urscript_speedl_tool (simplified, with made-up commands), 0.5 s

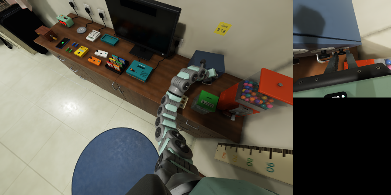R 494 622 399, 81 55 20, 58 -81 -13, 25. Base. Camera 741, 0 93 36, 100 0 0

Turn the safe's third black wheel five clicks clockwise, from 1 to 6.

speedl(in_tool([0.000, 0.002, 0.001, 0.64, 0.00, 0.26]), a=5)
rq_move(219)
set_base([0.000, 0.000, 0.000])
